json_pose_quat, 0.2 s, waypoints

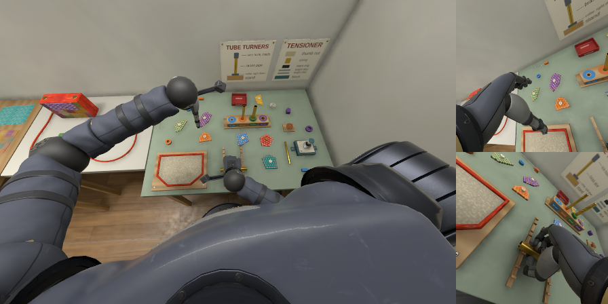R 329 -100 811, 0 0 -100, 96 -28 0, 15, tips 17 26 106, 17 68 107, 6 44 75, -10 40 66, -21 39 60. L 518 -28 1036, 0 0 -100, -100 0 0, 96, tips 15 12 123, 21 -106 124, 4 -106 125, -13 -107 122, -28 -104 102. Base. Camera 108 -21 1499, 41 -14 -90, -33 -94 0
{"right": {"position": [0.329, -0.100, 0.811], "rotation": [0.002, -0.801, -0.598, 0.001], "gripper": 0.015, "thumb": [0.017, 0.026, 0.106], "index": [0.017, 0.068, 0.107], "middle": [0.006, 0.044, 0.075], "ring": [-0.010, 0.040, 0.066], "little": [-0.021, 0.039, 0.060]}, "left": {"position": [0.518, -0.028, 1.036], "rotation": [0.000, -0.707, 0.707, 0.000], "gripper": 0.096, "thumb": [0.015, 0.012, 0.123], "index": [0.021, -0.106, 0.124], "middle": [0.004, -0.106, 0.125], "ring": [-0.013, -0.107, 0.122], "little": [-0.028, -0.104, 0.102]}, "base": [0.000, 0.000, 0.000]}

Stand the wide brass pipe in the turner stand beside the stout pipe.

{"right": {"position": [0.329, -0.100, 0.807], "thumb": [0.017, 0.025, 0.106], "middle": [0.005, 0.044, 0.074], "ring": [-0.010, 0.041, 0.066]}}
